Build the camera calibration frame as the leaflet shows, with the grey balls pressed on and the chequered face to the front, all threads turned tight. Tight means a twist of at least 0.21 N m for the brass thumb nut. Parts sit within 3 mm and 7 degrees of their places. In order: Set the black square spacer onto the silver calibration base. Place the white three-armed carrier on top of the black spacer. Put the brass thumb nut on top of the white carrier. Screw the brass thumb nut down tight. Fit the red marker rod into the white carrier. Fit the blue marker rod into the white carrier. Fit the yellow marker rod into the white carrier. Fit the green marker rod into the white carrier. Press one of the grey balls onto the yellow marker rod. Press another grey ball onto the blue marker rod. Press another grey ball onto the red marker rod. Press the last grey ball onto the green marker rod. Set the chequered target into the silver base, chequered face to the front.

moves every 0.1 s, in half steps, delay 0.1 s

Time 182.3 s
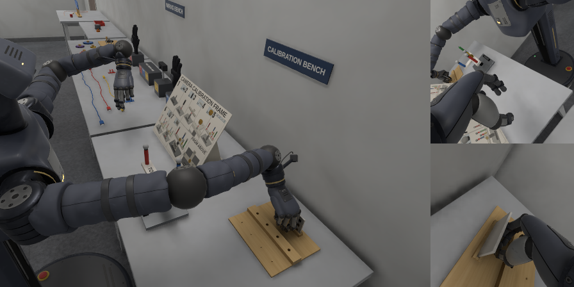C534 R567664392500600500556500417010t515535624i523561625m507558625r490540563l479539558e493602360 L412628507500600500484500599046t515484625i524423625m506423625r490459566l479461560e339606526

Ri499494498m499494498r500500497l501501497
Ri499493498r500500497
R499496498r500500497l500500498
R498488499t501512496r500500497l500500498
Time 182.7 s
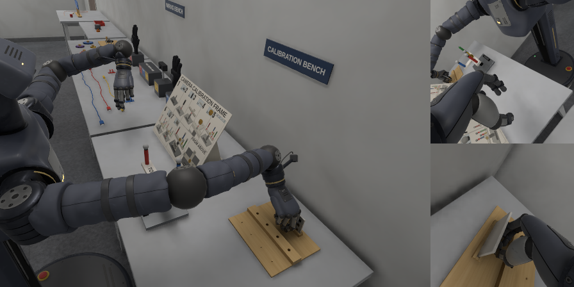C534 R567664392500600500556500417009t515535624i524560625m506558625r490540560l479540555e493602360 L412628507500600500484500599046t515484625i524423625m506423625r490459566l479461560e339606526

R491476498500498500500l500500498
R481466499500494500500i499492497r500501498l500501498
R460460499500490500500t501513496e493452456
R439454499500484500500r499501499l500501499
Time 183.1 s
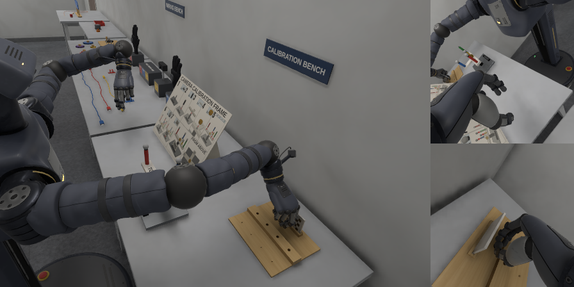C534 R563657392500600500559500419009t515535624i524560625m506557625r491541557l479541552e492595355 L412628507500600500484500599046t515484625i524423625m506423625r490459566l479461560e339606526

R420448497500482500500m500494497r499501499l500501499
R410444498500480500500t502515495i498492497
R403444497501478502500r500501499
R399446499501476502500t502516494i498491497m500493497r500502499e475456437
